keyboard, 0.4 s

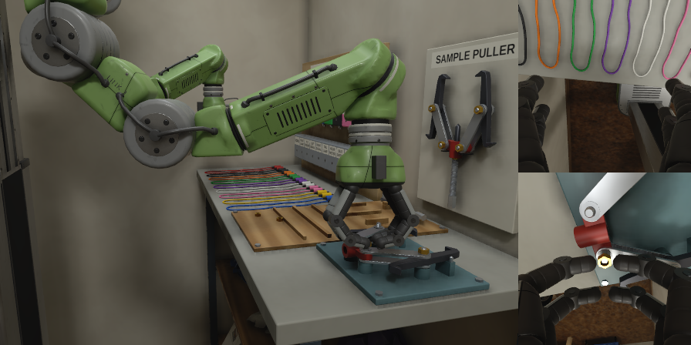R 158 213 541, 0 99 -15, 100 0 1, 15, tips 18 -15 130, 18 16 131, -18 12 129, -18 -12 129. L -137 140 1200, 0 100 0, 31 0 -95, 126, tips 18 74 147, 18 -74 147, -18 -74 147, -18 74 147. Base. Camera 259, 0 18 98, 100 1 0

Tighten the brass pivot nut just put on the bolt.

R> d13 w8 q50 x1 index 0 -2 0 middle 0 1 1 ring 0 -1 1
